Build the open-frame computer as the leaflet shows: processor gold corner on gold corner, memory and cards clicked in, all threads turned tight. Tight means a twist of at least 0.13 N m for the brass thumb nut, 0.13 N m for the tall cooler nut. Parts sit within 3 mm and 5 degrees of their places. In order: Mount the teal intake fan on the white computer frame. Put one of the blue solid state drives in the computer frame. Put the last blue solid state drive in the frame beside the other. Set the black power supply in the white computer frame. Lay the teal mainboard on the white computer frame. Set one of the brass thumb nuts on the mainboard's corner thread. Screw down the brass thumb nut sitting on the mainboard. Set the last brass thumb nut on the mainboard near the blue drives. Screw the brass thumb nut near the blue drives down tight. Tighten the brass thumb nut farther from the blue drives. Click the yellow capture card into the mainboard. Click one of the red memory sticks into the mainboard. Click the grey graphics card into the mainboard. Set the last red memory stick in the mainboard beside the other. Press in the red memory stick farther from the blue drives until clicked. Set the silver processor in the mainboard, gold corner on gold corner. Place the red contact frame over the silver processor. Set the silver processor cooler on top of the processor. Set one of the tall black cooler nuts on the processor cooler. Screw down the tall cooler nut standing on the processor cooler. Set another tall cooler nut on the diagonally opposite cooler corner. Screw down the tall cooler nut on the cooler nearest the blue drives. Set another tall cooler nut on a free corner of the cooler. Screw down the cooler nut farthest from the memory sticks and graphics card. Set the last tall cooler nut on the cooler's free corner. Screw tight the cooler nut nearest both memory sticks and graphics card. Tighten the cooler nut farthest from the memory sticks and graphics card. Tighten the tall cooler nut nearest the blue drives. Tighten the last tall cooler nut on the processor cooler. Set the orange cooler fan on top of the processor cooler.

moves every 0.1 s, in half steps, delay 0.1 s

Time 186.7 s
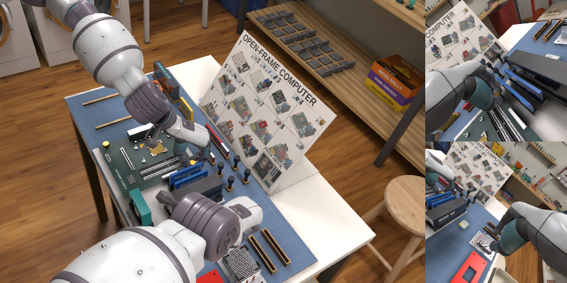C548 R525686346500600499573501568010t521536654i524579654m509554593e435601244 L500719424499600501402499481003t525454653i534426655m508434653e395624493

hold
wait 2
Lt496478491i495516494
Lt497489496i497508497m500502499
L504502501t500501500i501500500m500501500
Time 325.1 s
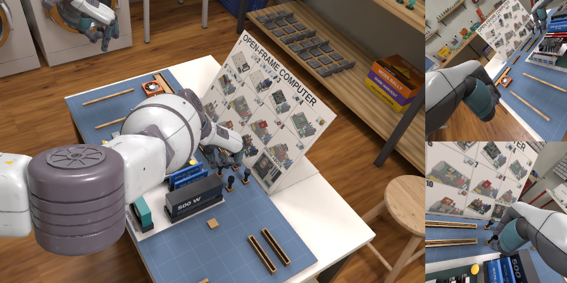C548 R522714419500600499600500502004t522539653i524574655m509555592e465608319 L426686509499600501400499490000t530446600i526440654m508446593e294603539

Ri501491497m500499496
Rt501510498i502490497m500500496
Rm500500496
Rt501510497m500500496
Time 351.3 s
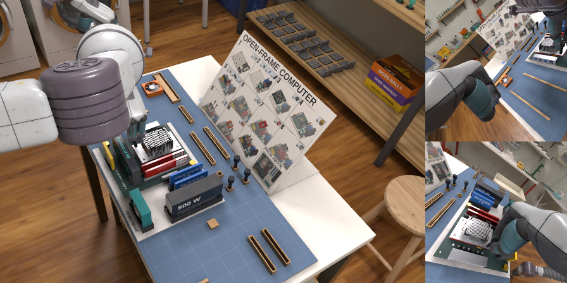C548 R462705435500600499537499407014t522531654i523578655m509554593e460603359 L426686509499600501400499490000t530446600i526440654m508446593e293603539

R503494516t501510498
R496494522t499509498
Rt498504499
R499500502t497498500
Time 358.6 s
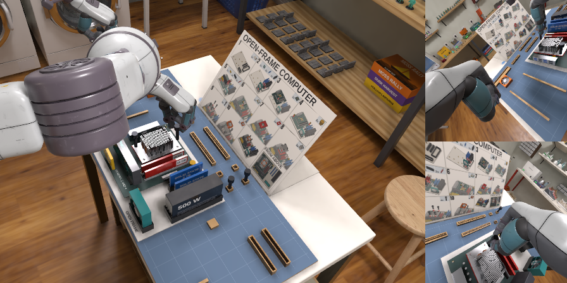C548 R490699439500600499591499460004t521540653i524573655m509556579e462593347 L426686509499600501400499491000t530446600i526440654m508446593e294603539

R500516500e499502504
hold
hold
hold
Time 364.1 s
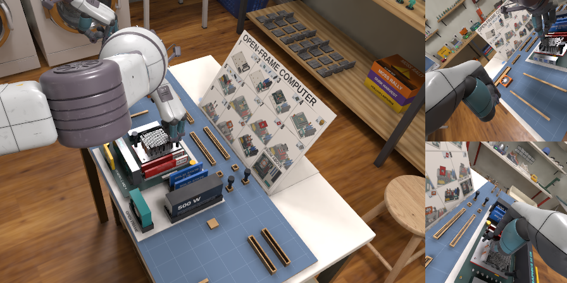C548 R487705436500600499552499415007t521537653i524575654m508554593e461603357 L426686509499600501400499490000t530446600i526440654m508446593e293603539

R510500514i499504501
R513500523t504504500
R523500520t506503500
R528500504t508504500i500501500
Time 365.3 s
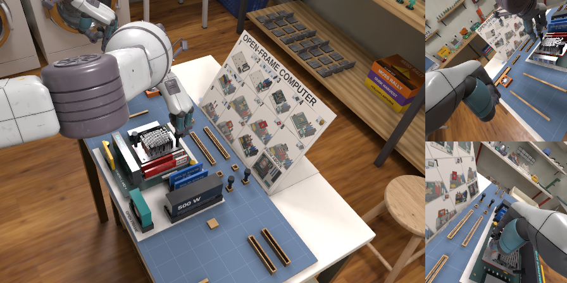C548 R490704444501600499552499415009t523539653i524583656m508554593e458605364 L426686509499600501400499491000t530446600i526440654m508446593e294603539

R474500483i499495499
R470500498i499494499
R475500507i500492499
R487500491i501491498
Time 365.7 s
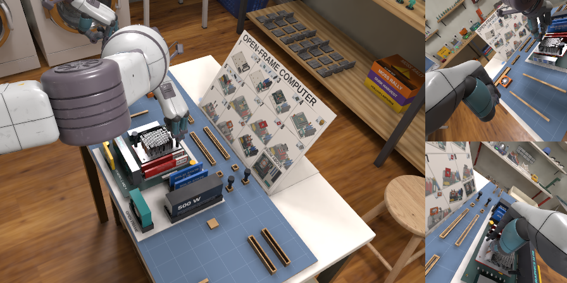C548 R486705440500600499552499415012t522537654i522585656m508554593e459605362 L426686508499600501400499491000t530446600i526440654m508446593e294603539

R505500467i501489498
R524500455i501491498
R536500460i500499500
R524500489i499504501
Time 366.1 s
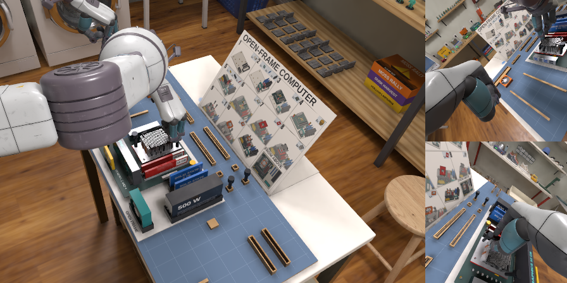C548 R487705436500600499552499415007t521537654i524574654m508554593e461604357 L426686509499600501400499490000t530446600i526440654m508446593e293603539

R511500516
R514502525t504504499
R523500520t506503499i500502500
R530500504t507504499
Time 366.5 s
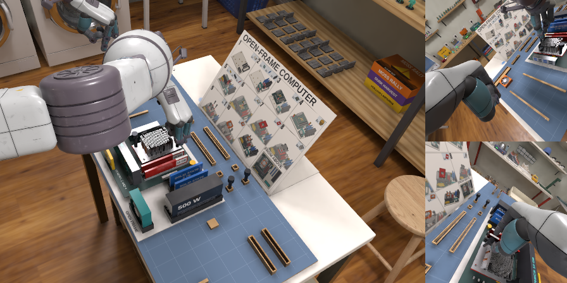C548 R491705437500600499553499415012t517534654i523578655m508554593e460605358 L425686509499600501400499490000t530446600i526440654m508446593e293603539

R529500492t507506499
R514500506t504508499
R497500532t501510498
R474500545t499507499
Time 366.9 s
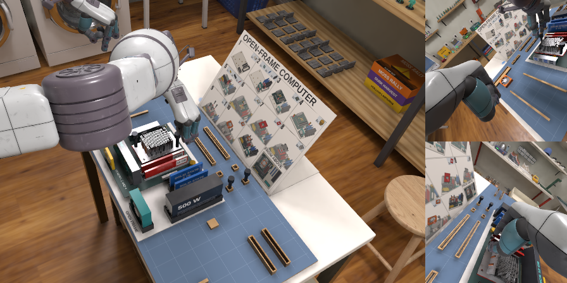C548 R495705437500600499552499415011t525536653i524579655m508555593e460605359 L426686509499600501400499490000t530446600i526440654m508446593e294603539

R461500538t498500500e489496532
R472500510t497497501
R488500487
R485502477i499494499
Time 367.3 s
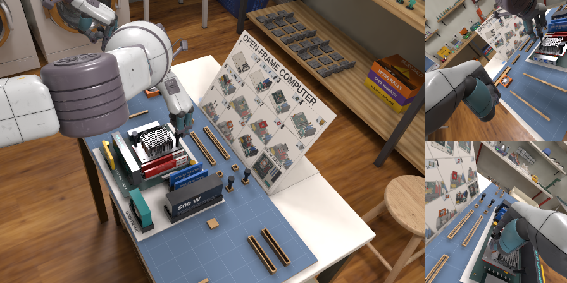C548 R490705444501600499552499415009t523540653i524584656m508554593e458605365 L426686509499600501400499491000t530446600i526440654m508446593e294603539

R474500483t499499500
R470498498i499494499
R475498507i500492498
R487500491i501491498
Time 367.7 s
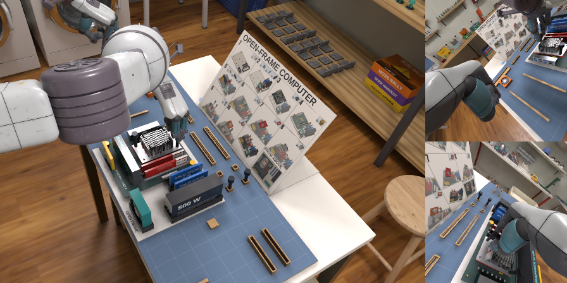C548 R487705440500600499552499415011t522538653i522584656m508554593e459604362 L426686508499600501400499491000t530446600i526440654m508446593e294603539

R503502468i501489497
R524500455i501491498
R536500460i500499500
R526500488i499504501
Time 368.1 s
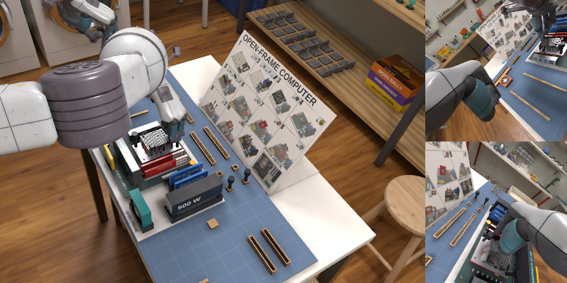C548 R488705434500600499552499415006t521538653i524574654m508554593e461603355 L426686509499600501400499490000t530446600i526440654m508446593e293603539

R511500516
R512500526t504504500
R523500520t507503500
R530500504
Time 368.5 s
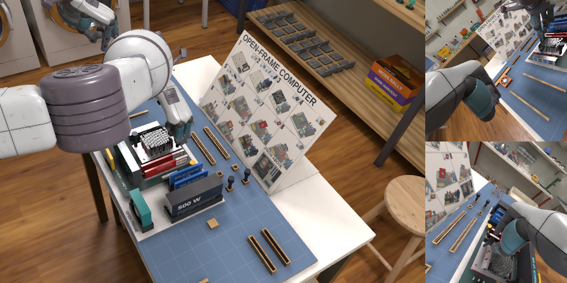C548 R491705437500600499553499415012t517534654i523578655m508554593e460604359 L425686509499600501400499490000t530446600i526440654m508446593e293603539

R529500492t507506499
R514500506t504508498
R498500530t501509498
R493500531t498505499
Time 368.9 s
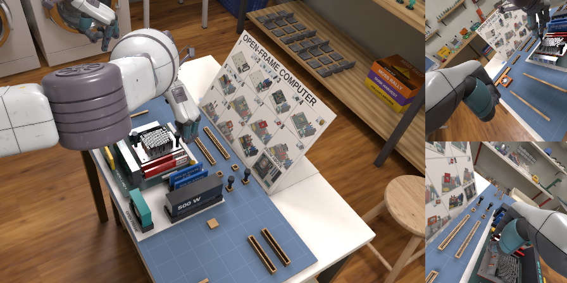C548 R495705437500600499552499415009t525536654i523578655m508555593e460605359 L426686509499600501400499491000t530446600i526440654m508446593e294603539

Rt497499500
Rt497497500
Rt498497501
hold
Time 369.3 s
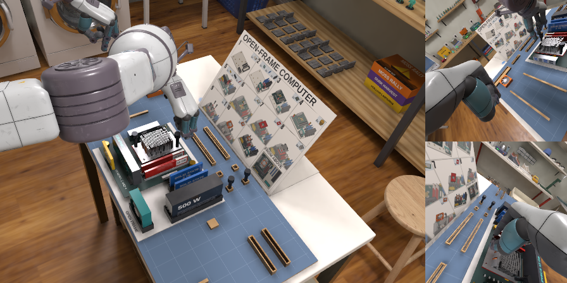C548 R494705441500600499552499415007t523539653i523578655m508555593e459606363 L426686509499600501400499490000t530446600i526440654m508446593e294603539

hold
R479500514
R464500525
R472500510
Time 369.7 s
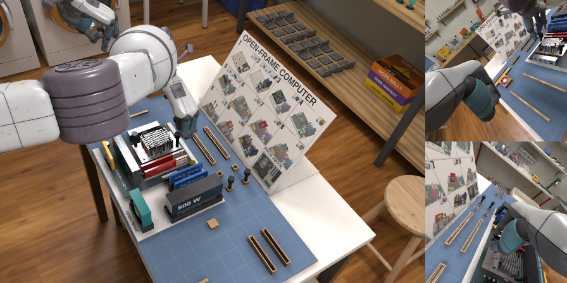C548 R491705443500600499552499415008t522538654i523578655m508555593e458606364 L426686509499600501400499490000t530446600i526440654m508446593e294603539

R486500489
R484502480
R474500483
R470500496i499494499
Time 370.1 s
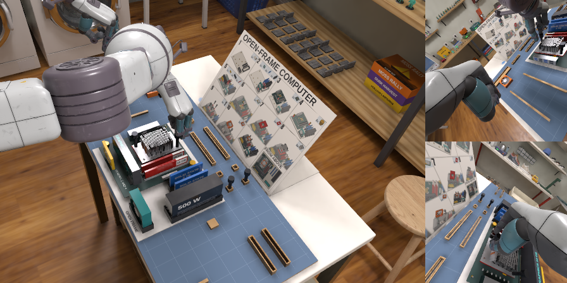C548 R489705441500600499553499415011t522538654i523583656m508555593e459605361 L426686509499600501400499491000t530446600i526440654m508446593e294603539

R473498508i500493499
R487500491i501491499
R503500468i501489498
R524500455
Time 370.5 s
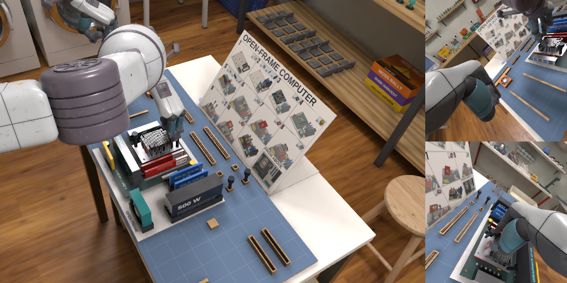C548 R485705440500600499552499415010t522537654i523582656m508554593e459605361 L425686509499600501400499490000t530446600i526440654m508446593e293603539

R537500462i500500499e507490473
R526500488i499504501
R511500516
R513502523t504505499
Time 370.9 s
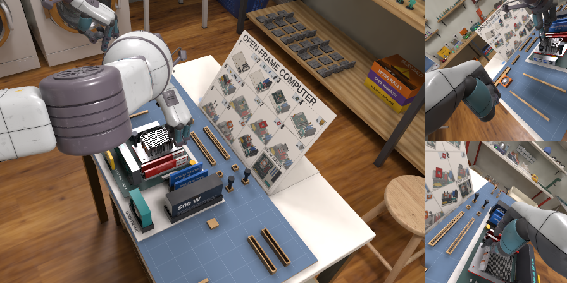C548 R490705434500600499553499415011t517534654i524577655m508554593e461603356 L425686508499600501400499490000t530446600i526440654m508446593e293603539

R523500520t506504499i500501500
R528500504t507505499
R527500492t507507499
R514500506t504509498
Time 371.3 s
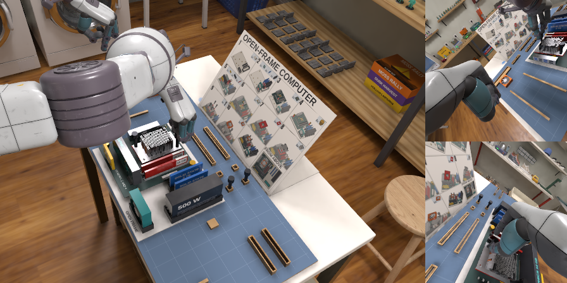C548 R493705437500600499553499415014t522531654i523578655m508554593e460604359 L425686509499600501400499490000t530446600i526440654m508446593e293603539

R497500532t501511498
R474500545t499507498
R461500538t497499500
R474500510t497496501
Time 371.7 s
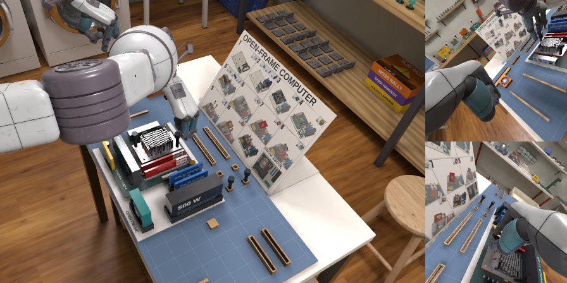C548 R491705443500600499552499415004t524542652i523578655m508555593e458606365 L426686509499600501400499491000t530446600i526440654m508446593e294603539

R488500487
R483502478i499495499
R474500483
R470500498i499494498
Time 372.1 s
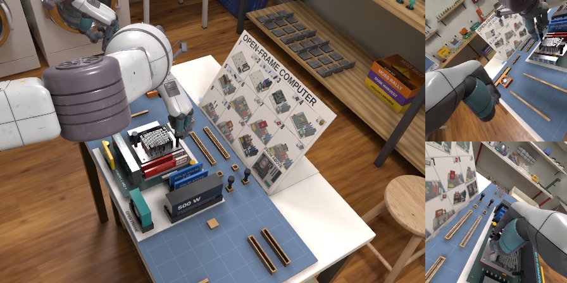C548 R490705441500600499553499415010t522538653i524583656m508554593e459605363 L426686509499600501400499491000t530446600i526440654m508446593e294603539

R475500507i500493498
R487502491i501491498
R503500468i501489498
R524500455i501491498
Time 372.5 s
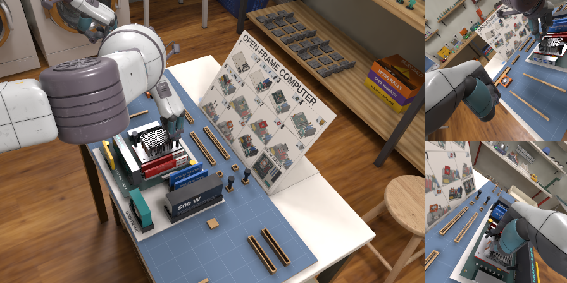C548 R485705439500600499552499415009t522537653i523579655m508554593e460604359 L425686509499600501400499490000t530446600i526440654m508446593e293603539

R537500462i500499500
R524500489i499503501
R511500516i499505501
R513502523
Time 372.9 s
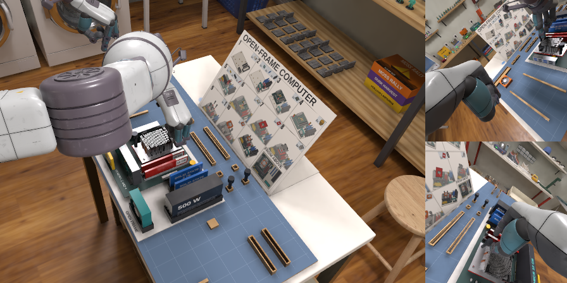C548 R490705433500600499553500415011t518534654i524575654m508554593e461604355 L426686508499600501400499490000t530446600i526440654m508446593e293603539

R524500518t505504499
R530500504t506505499
R527500492t507507499
R515500508t505509499
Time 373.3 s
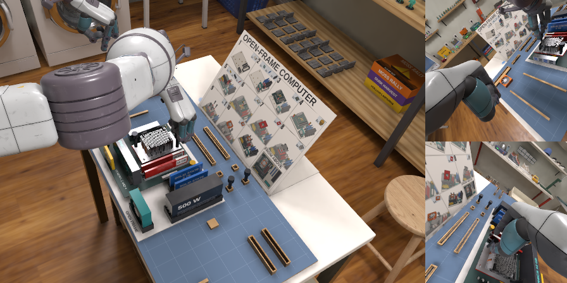C548 R493705437499600499553499415014t519532654i523579655m508554593e460605359 L425686509499600501400499490000t530446600i526440654m508446593e293603539

R499500532t502511498
R475500543t500508499
R461500537t498500500
R472500510t497496501
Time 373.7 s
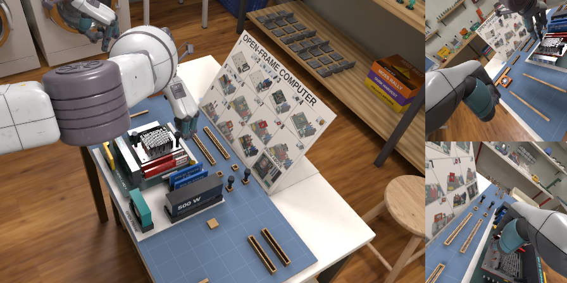C548 R493705442500600499552499415005t525541652i523579655m508555593e459606363 L426686508499600501400499491000t530446600i526440654m508446593e294603539

R488500487
R483502478i499495499
R475500485t499499500i499495499e503490489
R470500498i500493499
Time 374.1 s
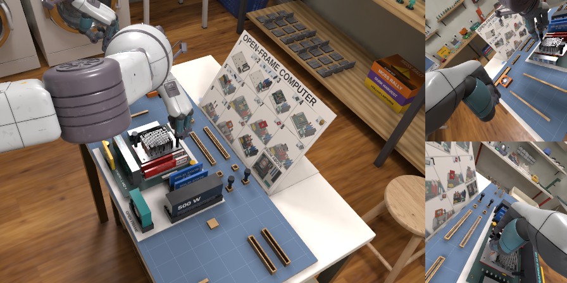C548 R489705441500600499553499415011t522538653i523584656m508555593e459605362 L426686509499600501400499491000t530446600i526440654m508446593e294603539

R476500509
R487500491i501491498
R505500467i501489498
R526500455i501491498
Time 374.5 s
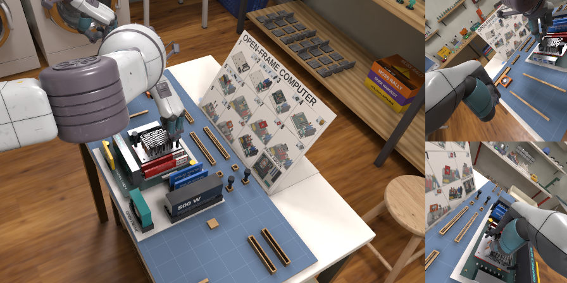C548 R485705439500600499552499415008t522538653i523579655m508554593e460604359 L425686509499600501400499490000t530446600i526440654m508446593e293603539

R535500463i500499500
R524500489i500503501
R511500516i499505501
R513500523
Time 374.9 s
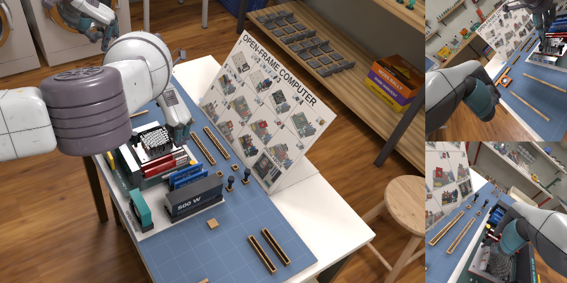C548 R490705434500600499553500415011t518534654i524575654m508554593e461603355 L426686508499600501400499490000t530446600i526440654m508446593e293603539

R522500519t506504499
R530500502t507505499
R527500492t506507499
R515500508t504509499
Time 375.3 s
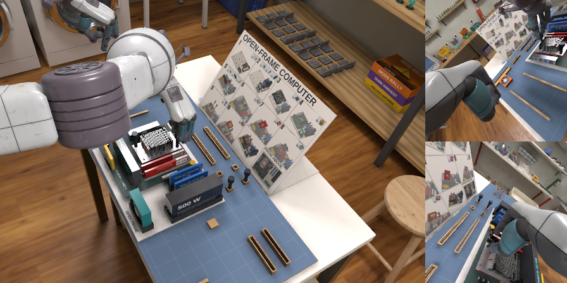C548 R494705437500600499553499415015t523531654i523578655m508554593e460605359 L425686509499600501400499490000t530446600i526440654m508446593e293603539

R497500532t501510498
R475500543t499507499
R461500537t497499500
R472500510t497497501
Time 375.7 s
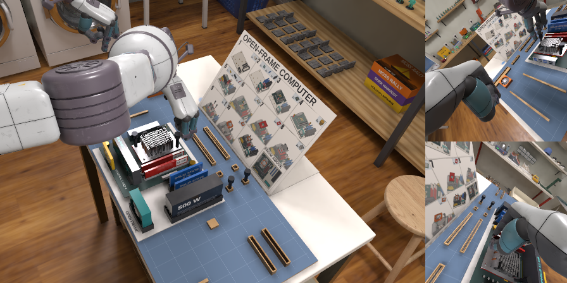C548 R493705442500600499552499415005t525541652i523579655m508555593e459606363 L426686508499600501400499491000t530446600i526440654m508446593e294603539

R488500487t498496501
R483502478i500495499
R474500483i499495499
R470500498t499499500i499494499
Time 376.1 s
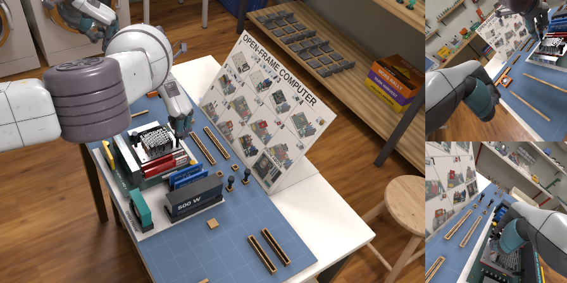C548 R489705441500600499553499415011t522538653i524584656m508555593e459605361 L426686509499600501400499491000t530446600i526440654m508446593e294603539

R476500509i500492498
R489500491i501491498
R501500468i501489498
R506500471i501491498
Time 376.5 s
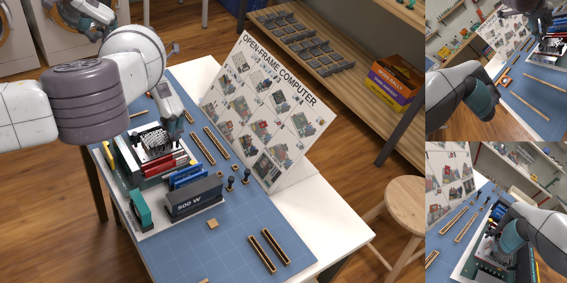C548 R485705440500600499552499415010t521537653i523581655m508554593e459605361 L425686509499600501400499490000t530446600i526440654m508446593e293603539

Ri500499500
R499500498i499504501
hold
R502500499
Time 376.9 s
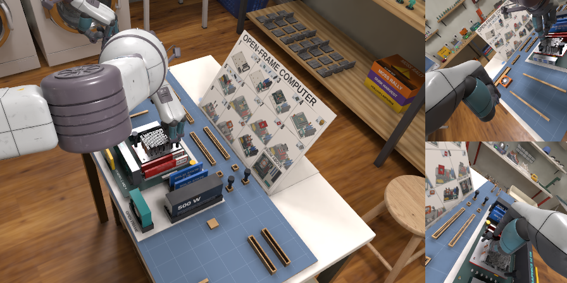C548 R486705436500600499552499415007t521537653i524575654m508554593e461604357 L426686509499600501400499490000t530446600i526440654m508446593e293603539

R519500486i500502500
R534500475
R526500490
R510500514e496498514
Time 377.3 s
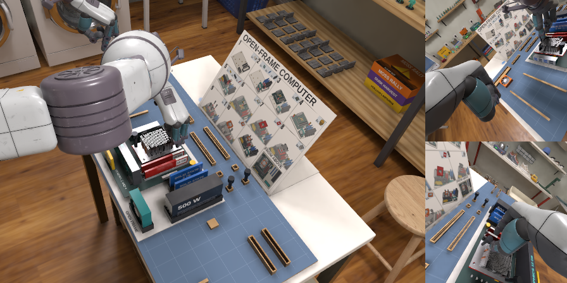C548 R490705433500600499552499415012t519534654i524579655m508555593e461604355 L426686509499600501400499490000t530446600i526440654m508446593e293603539

R512500521t504504499e494500523
R522500519t506504499e495502520
R528500504t507505499
R527500492t507508499
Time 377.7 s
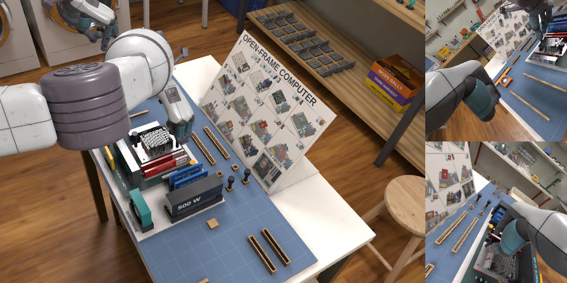C548 R492705437500600499553499415014t519532654i524579655m508554593e460604359 L425686509499600501400499490000t530446600i526440654m508446593e293603539

R515498508t504509499
R497500532t502511498
R473500543t500507499
R463500536t498499500
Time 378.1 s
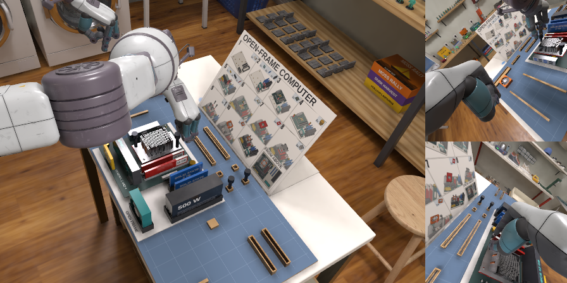C548 R494705439500600499552499415007t525540653i524579655m508555593e459605361 L426686508499600501400499491000t530446600i526440654m508446593e294603539

R474500512t497496501
R488502489t497496501
R484502480i499494499
R474500483t499499500
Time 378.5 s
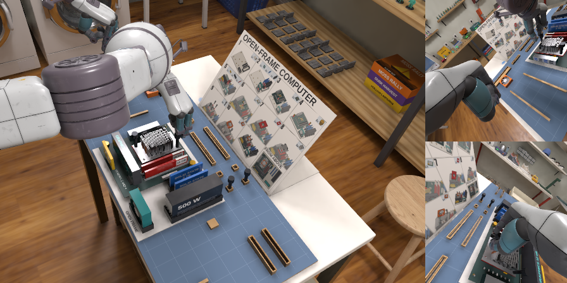C548 R490705442500600499553499415010t522538653i524583656m508554593e459605363 L426686509499600501400499491000t530446600i526440654m508446593e294603539

R470498498i499493499
R475500507i500492498
R489502491i501490498
R505502467i501488497
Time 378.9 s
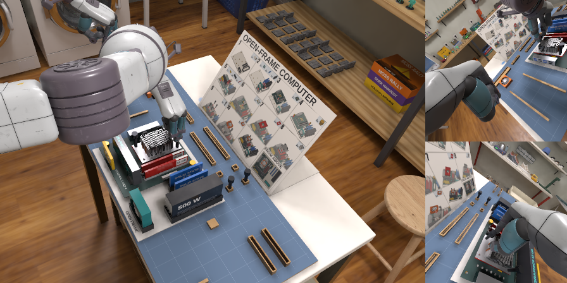C548 R485705440500600499552499415011t522537653i522584656m508554593e459605361 L425686509499600501400499491000t530446600i526440654m508446593e293603539

R524500455i501491498
R534500461i500499500
R524500489i499504501
R511500516i499505501
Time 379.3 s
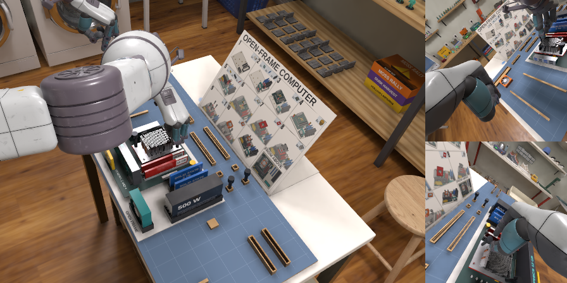C548 R489705433500600499552499415011t519533654i524574654m508554593e461604355 L426686509499600501400499490000t530446600i526440654m508446593e293603539

R513500523t503505499
R522500519t505504499
R530500504t506505499
R529500492t506507499
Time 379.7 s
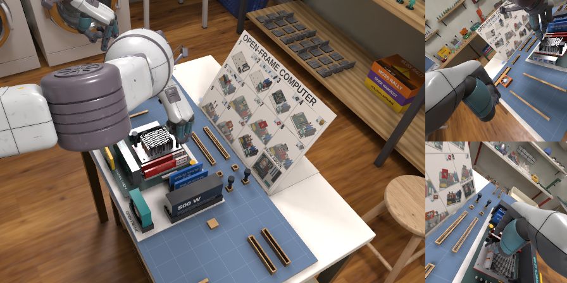C548 R492705437500600499553499415013t519533654i523578655m508554593e460605359 L425686509499600501400499490000t530446600i526440654m508446593e293603539

R514500506t504509499
R497500532t502511498
R473500543t500508498
R463500536t498500500
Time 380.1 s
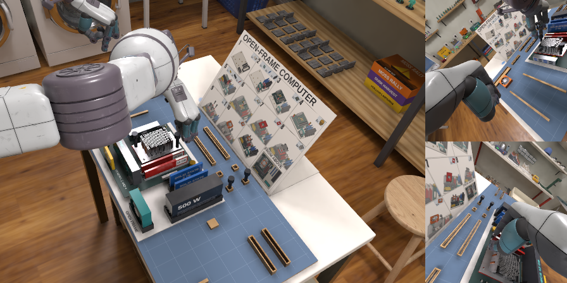C548 R494705441500600499552499415005t525541653i523578655m508555593e459606363 L426686508499600501400499491000t530446600i526440654m508446593e294603539

R474502510t497496501
R488502489
R484502480e504490484
R475500485t499499500i499495499
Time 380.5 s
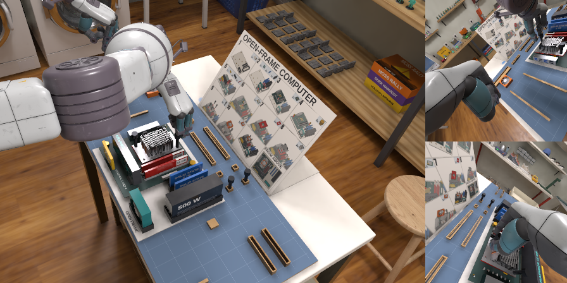C548 R490705442500600499553499415010t522538653i524582655m508555593e459605363 L426686509499600501400499491000t530446600i526440654m508446593e294603539

R470498498
R473500508i500492499
R487500491i501491498
R503500468i501489498
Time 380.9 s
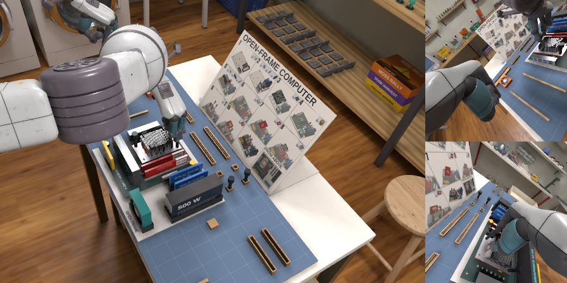C548 R485705440500600499552499415011t522538653i522585656m508555593e459604362 L426686508499600501400499491000t530446600i526440654m508446593e294603539

R524500455i501491498
R535500463i500499500
R526500488i500504501
R510500514i499505501
